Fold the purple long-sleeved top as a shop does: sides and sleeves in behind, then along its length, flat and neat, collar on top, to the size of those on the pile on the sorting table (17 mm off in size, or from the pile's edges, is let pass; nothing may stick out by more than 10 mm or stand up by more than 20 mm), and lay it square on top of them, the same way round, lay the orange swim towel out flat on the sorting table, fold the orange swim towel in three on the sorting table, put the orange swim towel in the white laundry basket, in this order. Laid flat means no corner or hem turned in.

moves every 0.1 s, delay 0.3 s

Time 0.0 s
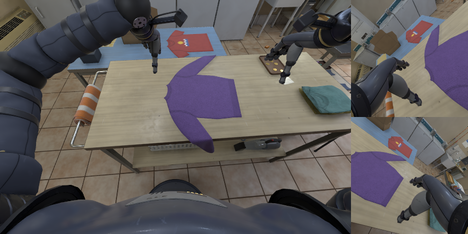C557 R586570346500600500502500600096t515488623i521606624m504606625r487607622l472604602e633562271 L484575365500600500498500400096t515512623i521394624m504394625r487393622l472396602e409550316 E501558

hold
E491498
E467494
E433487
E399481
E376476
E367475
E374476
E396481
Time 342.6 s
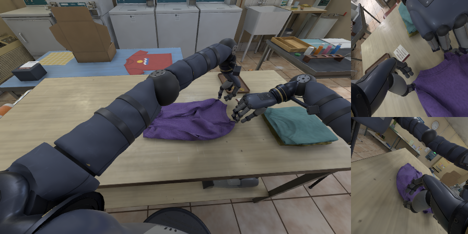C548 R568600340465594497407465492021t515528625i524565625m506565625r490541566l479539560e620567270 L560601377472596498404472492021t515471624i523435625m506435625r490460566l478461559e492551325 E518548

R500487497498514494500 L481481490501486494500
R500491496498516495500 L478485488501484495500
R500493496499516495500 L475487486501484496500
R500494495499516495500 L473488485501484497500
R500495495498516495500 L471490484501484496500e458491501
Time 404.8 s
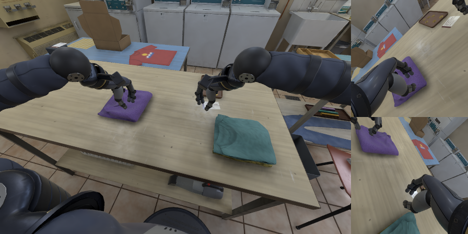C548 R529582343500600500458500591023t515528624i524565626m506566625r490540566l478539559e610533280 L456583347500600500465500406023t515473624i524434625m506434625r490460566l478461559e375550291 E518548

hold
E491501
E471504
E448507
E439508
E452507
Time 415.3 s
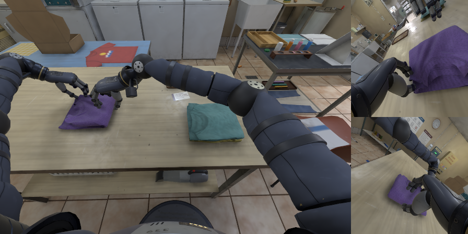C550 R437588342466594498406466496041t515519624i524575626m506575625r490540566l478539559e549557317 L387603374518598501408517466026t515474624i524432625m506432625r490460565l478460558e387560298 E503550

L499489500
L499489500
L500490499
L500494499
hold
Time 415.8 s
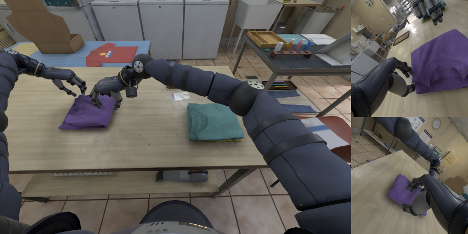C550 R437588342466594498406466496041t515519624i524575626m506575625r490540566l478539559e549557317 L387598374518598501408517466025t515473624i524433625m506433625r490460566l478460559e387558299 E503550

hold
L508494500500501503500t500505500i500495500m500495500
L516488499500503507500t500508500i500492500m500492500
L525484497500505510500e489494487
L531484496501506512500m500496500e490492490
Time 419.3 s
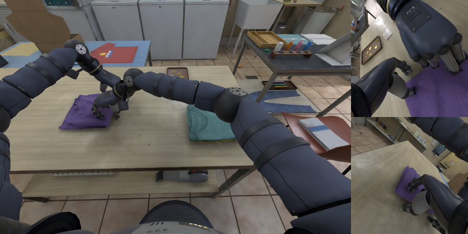C550 R432604341477597500403477496041t515519624i524575626m506575625r490540566l478539559e540561315 L429604369478598499402478496041t515481624i524425625m506425625r490460566l478460559e388558300 E503550

Ri500500499
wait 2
R500501500 L500501500
hold
R500502500m500501501 L500502500
Ri500500501
L499502500
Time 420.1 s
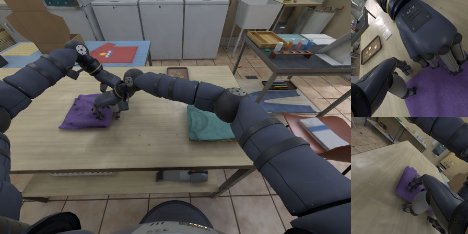C550 R432604341477597500403477496041t515519624i524575625m506575625r490540566l478539559e540561315 L429604369478598499402478496041t515481624i524425625m506425625r490460566l478460559e388558300 E503550

hold
Ri500499500 L500502500t500500501
L500501500
R499501500
hold
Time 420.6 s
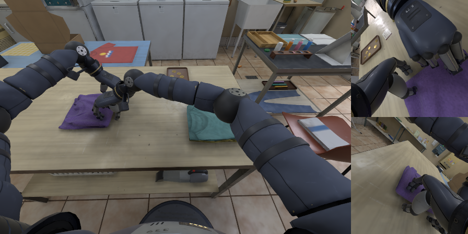C550 R432604341477597500403477496041t515519624i524575626m506575626r490540566l478539559e539562315 L429605369478598499403478496041t515481624i524425625m506425625r490460566l478460559e387558300 E503550

Rm500500499
hold
Lt500501499
hold
hold
R500501500m500501501
R500502500
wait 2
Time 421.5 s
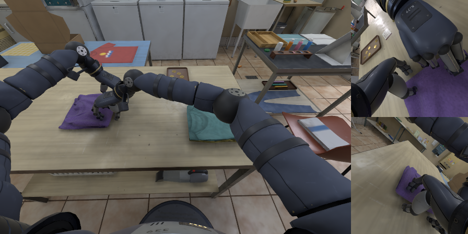C550 R432604341477597500403477496041t515519624i524575626m506575625r490540566l478539559e539562315 L429605369478598499403478496041t515482624i524425625m506425625r490460566l478460559e387558300 E503550

hold
R500501500499500501500t500505500i500494500m500495500 L499501500500500501500t500496500i500504500m500505500
R499501500499500502500 L499501500500500502500
R498502500500500503500t500505500i500494500m500495500 L498501500500500504500t500496500i500504500m500505500
R498502500500500503500t500505500i500494500m500495500 L498500500500500504500t500496500i500504500m500505500
R498501500500500504500t500504500i500494500m500495500 L498501500500500504500i500504500m500505500
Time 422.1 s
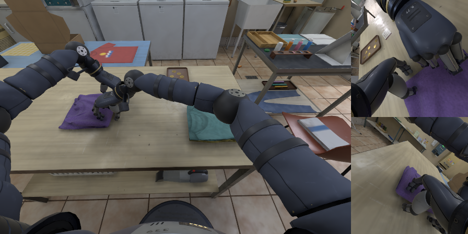C550 R432605341476597499403476496037t515521624i524572626m506573625r490540566l478539559e539562315 L429605369477597499403477496038t515480624i524427625m506428625r490460566l478460559e387558300 E503550

R498502500500500504500t500504500i500493500m500495500 L497501500500501505500t500497500i500504500m500505500
R498502500500500504500t500505500i500493499m500495500 L497501500500501505500t500497500i500504500m500505500
R498502500500500504500t500505500i500492499m500495500 L498501500500500504500t500497500i500504500m500505500
R498502500499500504500t500505500i500492499m500495500 L498500500499500504500t500497500i500504500m500505500
R498502500499500504500t500505500m500495500 L497500500499500505500t500496500i500504500m500505500
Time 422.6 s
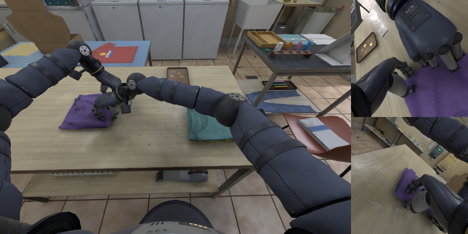C550 R430605341469595499405469496023t515527625i524565626m506566625r490540566l478539559e541566314 L427605369469595499405469496026t515475624i524433625m506435625r490460566l478460559e388557300 E503550

R498502501500500504500t500506500i499493500m500495500 L497501500500500505500i500504500m500505500
R497502500500499504500t500507500i499493500m500495500 L497501500500500504500t500496500i500505500m500505500
R497503500500499503500t500508499i499492499m500494500e499503499 L498500500500500503500t500496500i500505500m500506499
R498503500500500502500t501504499i500490498m500494499e499499501 L498501501500500502500t500495500i500505500m500506499
R498503500i499495499m500493499 L498501500500500501500t500495500i500506500m500506500
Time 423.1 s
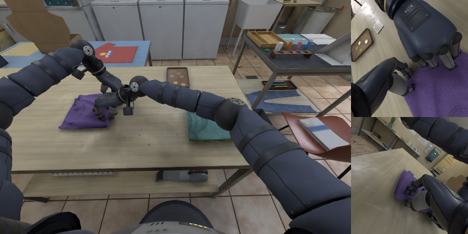C550 R429604341462592499408462497013t514531625i524558627m506560626r490540566l478539559e541569314 L426605369462592498408462496016t515471624i524439625m506442626r490460566l478460559e389557302 E503550

Rm500492499 Lt500494500i500506500m500506500
Lt500493499i500507499m500507499
Rt502512498i499493498m499496498 Lt500497499i499508498m500507498
Rt503521494i498489496m499493495r500500498l501500498 Li499508498
Rt504529490i497486494m499489493r500500497 Lt500487497i498505498m499506497r500500499
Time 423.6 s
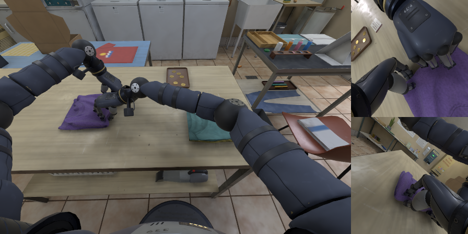C550 R428604341459591499409459496010t513529626i524553626m507555627r490540566l478539559e541570314 L425605369459591498409459496008t515469625i525444627m506447627r490460566l478460559e389556302 E503550

R500504500t504529489i496486494m499488494l501500497 L500501501t501477494i497507497m499509495r500500497l501500498
Rt504528490r500500497 Lt502471490i496510495m498511493
R500504499r500500497l500500498 Lt502472490m498512493r500500497l501500497
Rl500500498 Li498511496r500500497
Rt504528490r500500497l500501498 Ll500500498
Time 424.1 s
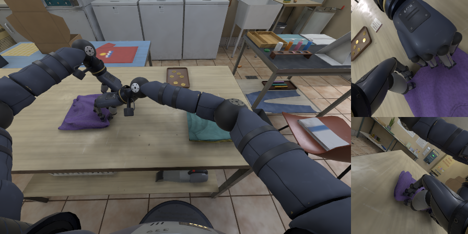C550 R428604341459591499409459496005t514532625i527550626m507555626r490540563l479539557e542570314 L425605369459591498409459496004t515469625i523449625m507450627r490460564l479460558e389556302 E503550

R500504499l500501498 Lr500500497l500500498
Rr500501497l500501498 Lm498513493r500500497l500500498
Rl500501498 Lt502472490l500499498
R501502499l500501498 L501499500500500501500r500499497l500499498
R503501499499499501500r500501499 L503497500l500499498
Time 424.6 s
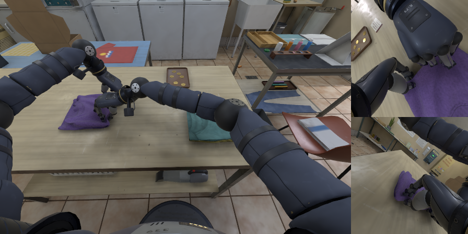C550 R428604341459591499409459497005t513532625i527550626m507554626r490540559l479540554e542570314 L425605369459591498409459496003t515468625i524450626m507450626r491460561l479460555e389556302 E503550

R505499499 L505495500500500502500i496511496l500499498
R506496499500500502500r499501499 L506493500500500502500r499499499
R507494500500500502500r499501499 L507492500500500502500l500499499
R508494500500499502500e509495503 L507491500500500502500t502472490r499498499
R507493499500499502500r500501499e510493503 L507492500500500502500
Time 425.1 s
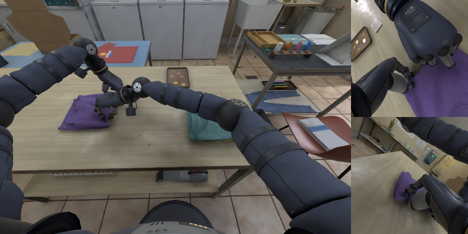C550 R429604341458591498409458496005t513532625i527550625m507554626r490541557l478541551e543571314 L427604369457590498410457496003t515468625i524450626m507450627r491459557l478459552e390556302 E503550

R506493499500500503500e509495503 L506493500500500502500
R505495499m498488494 L505494500500500502500i497511495
R504496500r500501500 L504495500500500502500
R502497500
L501499500
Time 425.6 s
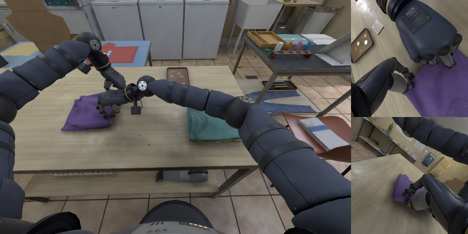C550 R432600340454589498411454496004t513532625i527549625m507555626r490543556l478541551e548569315 L430600369454589498411454496003t515468626i524451625m507450627r490457556l478458551e392554304 E503550

hold
hold
hold
R505499498 L504499498
R509499496500500501500 L509499496
R514498494 L515498494500501499500
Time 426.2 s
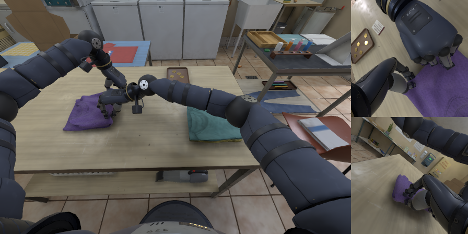C550 R433599340454589498411454496004t513532625i527549625m505554626r490543556l478541551e550568315 L431599369453588498412453496003t515468626i525450625m507450627r490457556l478458551e393553305 E503550

R518497493 L518498493
R520496493 L519497492
R519496492500501500500 L519497492
R518496492 L519497493499501499500e504497503
R519497492 L520497492e504496503
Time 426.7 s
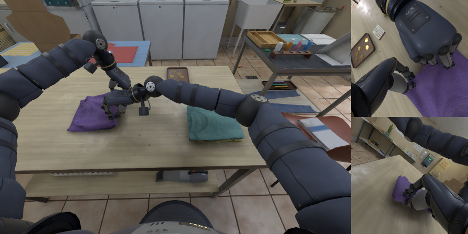C550 R439598338453588498412453496004t513532625i527549625m505554626r490543556l478541551e556568316 L437598366454589499412454497003t515468626i525450625m507450627r490457556l478458551e393553305 E503550

R519497492 L520497492
R519497492500500500500e520494499 L519498492
R518497492e521493498 L518497492500500499500
R518497492e520496497 L519497492
R519497491e521497496 L519497491
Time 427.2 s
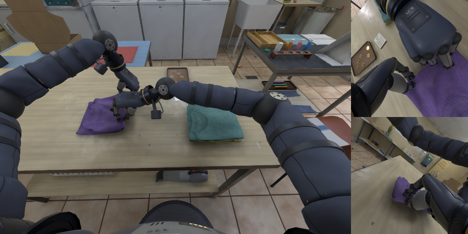C550 R449597334453588499412453497004t513532625i527549625m505554626r490543556l478541551e568566315 L447597362454589498411454498003t515468626i525450625m507450627r490457556l478458551e396552307 E503550

R519497491500500500500e520495496 L519498491500501500500
R518498491e519493496 L519497491
R518497490e519496495 L519497491
R518498490500500500500e520497494 L518498491
R518498492 L519498492
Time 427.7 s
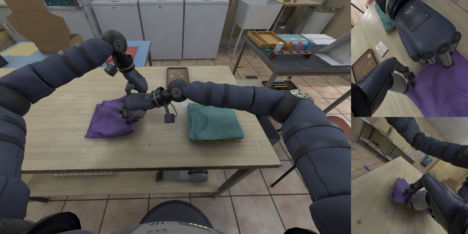C550 R459595329453588499412453497004t513532625i527549625m505554626r490543556l478541551e579563314 L457595358455589499411455498003t515468626i525450625m507450627r490457556l478458551e399552309 E503550

R519498493 L519497492
R519497493499501500500 L519497493
R519497494 L520497494500501500500
R519497495 L520497495
R519497495 L520497496
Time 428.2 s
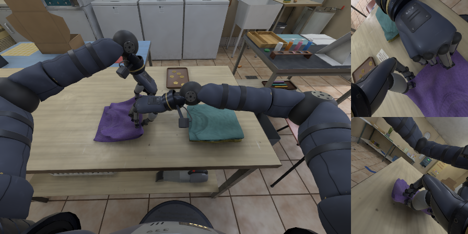C550 R469594325453588499412453498004t513532625i527549625m505554626r490543556l478541551e589561311 L467594353455589499411455498003t515468626i525450625m507450627r490457556l478458551e403552312 E503550

R520497496 L519497496
R520497496500500500500e518497490 L520497496
R520497496e519497489 L520497497
R520497497 L520497497500501500500
R520497498 L520497497
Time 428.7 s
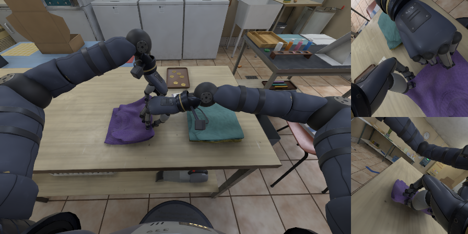C550 R479593322452588499412452499004t513532625i527549625m505554626r490543556l478541551e599561306 L478593351455589499411455499003t515468626i525450625m507450627r490457556l478458551e410551316 E503550

R519497497500500500500 L521496497
R519496498 L521496498e517494506
R520496498 L520496498e516492505
R520496499 L520496499e517494505
R520497499 L520496499e518497505
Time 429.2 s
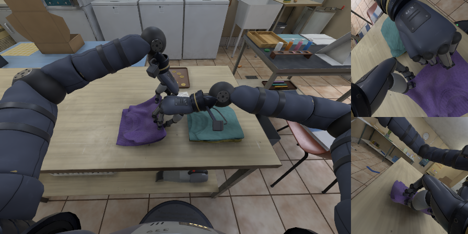C550 R490591321452588500412452499004t513532625i527549625m505554626r490543556l478541551e608561299 L489591349455589500411455500003t515468626i525450625m507450627r490457556l478458551e418550319 E503550

R520496500 L520495500e519496505
R520497499 L520497500
R519496500 L520496500
R519495501 L520496500
R519495501 L519495501
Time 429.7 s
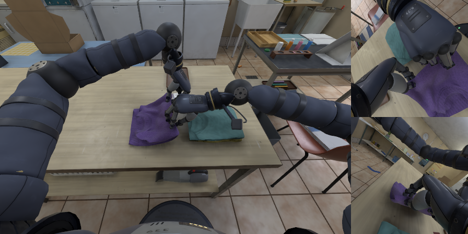C550 R501589320452588500412452499004t513532625i527549625m505554626r490543556l478541551e616562292 L499588349455589499411455500003t515468626i525450625m507450627r490457556l478458551e427547322 E503550

R515497500 L516496501
R511498500 L511497500
Re503495497 L505499500
hold
hold
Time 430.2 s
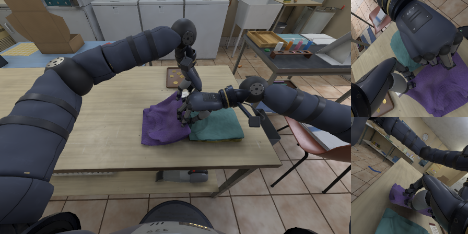C550 R510587321452588500412452499004t513532625i527549625m505554626r490543556l478541551e622563285 L509586349455589499411455500003t515468626i525450625m507450627r490457556l478458551e437546323 E503550

R500500500
L500499500
hold
R498499500 L498499500 B500500499
R497500500 L497500500 B500500496
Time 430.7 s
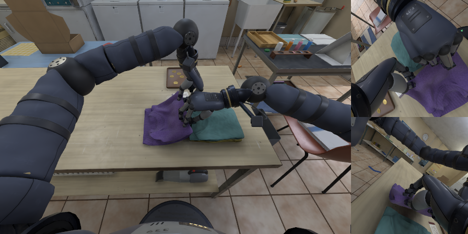C550 R511587321452588500412452499004t513532625i527549625m505554626r490543556l478541551e623561284 L510587349455589500411455500003t515468626i525450625m507450627r490457556l478458551e438546324 E503550

R497500500 L496500500500499500500 B500500493
R498500500500499500500 L496500500 B500500489
R497500501 L495500500500499500500 B500500487
R494500501500498500500 L493500500500498500500 B500500484
R491500501500497500500 L490499501 B500500482
R490499500500497500500 L487499501500498500500 B500500480
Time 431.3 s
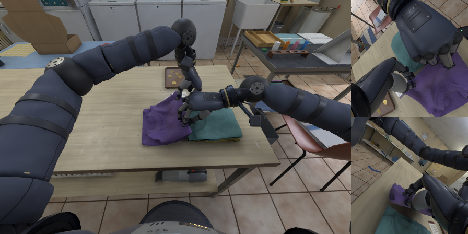C550 R510587321452588499412452499004t513532625i527549625m505554626r490543556l478541551e622562285 L508587349455589499411455499003t515468626i525450625m507450627r490457556l478458551e437546323 E503550

R489499500500497500500 L485500500500497500500 B500500479
R487500500500496500500 L484500500500496500500 B500500478
R486500501500496500500 L483500500499496500500 B500500477
R485500500500496500500 L481500500499496500500 B500500477
R485499500500496500500 L480500499500495501500 B500500477
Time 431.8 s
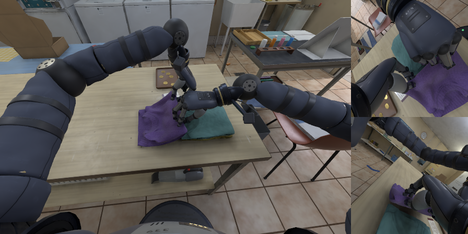C550 R506587321453588497412452495004t512532625i527549625m505554626r490543556l478541551e619562289 L503586350455589498411455496003t516468626i525450625m507450627r490457556l478458551e432546323 E503550

R485499499500496500500 L480500499500495501500 B500500477
R485500500501496500500 L481499499500496500500 B500500478
R485500499501496500500 L481499499500496500500e482499494 B500500479
R485500499500496500500 L481500498500496500500e481498493 B500500481
R486500499500496500500 L482500498500496500500e482499493 B500500483
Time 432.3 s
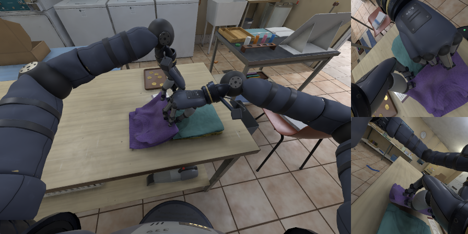C550 R498587321453588493413453489004t512532625i527549625m505554626r490543556l478541551e612564295 L494587349455589494412454489003t516468626i525450625m507450627r490457556l478458551e423547321 E503550

R487500499500496500500 L484500498500496500500 B500500485
R488500499500496500500 L485499498500497500500 B500500487
R490500498500497500500 L487500498500497500500 B500500490
R492499499500498500500 L489500498 B500500493
R493499499500498500500 L491500498499498500500
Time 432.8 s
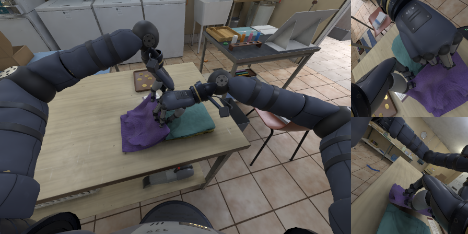C550 R490588321454588490414453481004t512532625i527549625m505554626r490543556l478541551e604565302 L483588348456589491413455481003t516468626i525450625m507450627r490457556l478458551e413548317 E503550

R494500499 L493499499499498500500
R495500499500499500500 L494499499
R497500499 L496500499500499500500
L498500499
hold
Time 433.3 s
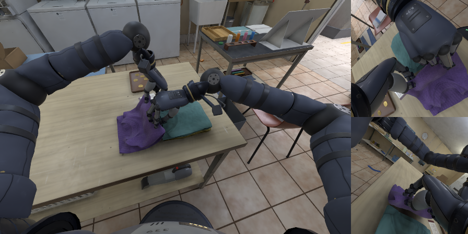C550 R485588320454588488415453478004t512532625i527549625m505554626r490543556l478541551e600566304 L477587347456589488414455478003t515468626i525450625m507450627r490457556l478458551e408548315 E503550

R500500500
hold
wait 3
R503499500 L503499501
R506497501500500501500 L506497501500500501500
R510496503500500502500 L510496502500500502500
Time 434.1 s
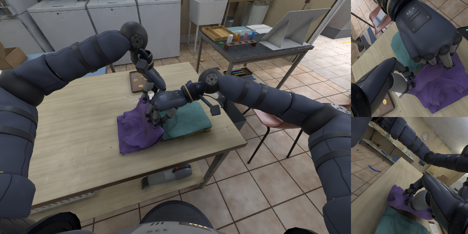C550 R485588320455588488415453477004t512532625i527549625m505554626r490543556l478541551e599566305 L476587347456589488414455477003t515468626i525450625m507450627r490457556l478458551e407548315 E503550

R512495503499500502500 L512495503500500502500
R513495503499500502500 L513495504500500502500
R512496503499500503500 L513496503500500502500
R512496503 L513496503
R513496504500500502500 L513496503500500502500
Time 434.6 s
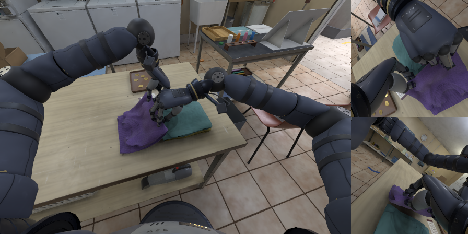C550 R489586321452587487416451478004t512532625i527549625m505554626r490543556l478541551e601567303 L480586348454588488415453477003t515468626i525450625m507450627r490457556l478458551e411547317 E503550

R512497504 L513497504
R512498503499499501500 L514498504
R513497503 L513497503
R513497503500500500500e508497495 L513497503
R513498503e508496495 L513497503500500500500
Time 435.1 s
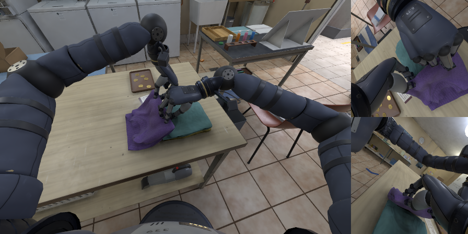C550 R495584323449585487418448478004t512532625i527549625m505554626r490543556l478541551e606569300 L487584350452587487416450477003t515468626i525450625m507450627r490457556l478458551e419545320 E503550

R513498503e507498495 L513498504
R513498504e506499495 L513499504
R512499504e506499495 L513499503
R509499503 L511499503
R507499501 L508499502
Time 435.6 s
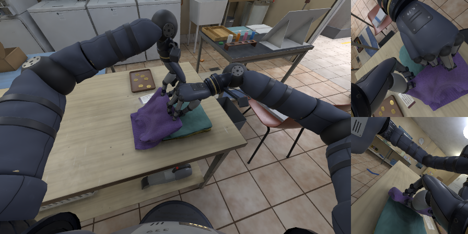C550 R502583325449585486418447478004t512532625i527549625m505554626r490543556l478541551e609568297 L494583352452587487416450477003t515468626i525450625m507450627r490457556l478458551e427544322 E503550

hold
R501500500
hold
hold
hold
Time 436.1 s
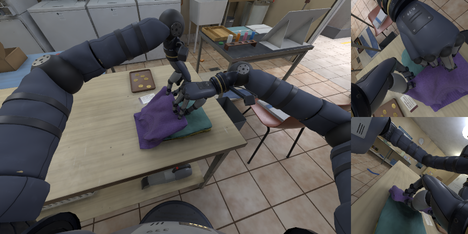C550 R506582326449585486418447478004t512532625i527549625m505554626r490543556l478541551e612568295 L498583353452587487416450477003t515468626i525450625m507450627r490457556l478458551e432544323 E503550

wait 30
R501500500 L501500500
R503500501 L503500500
R506500502 L507500501
R510500503 L510500503
R513501503 L512501503
R514502503 L513502503
R513502503 L513502503
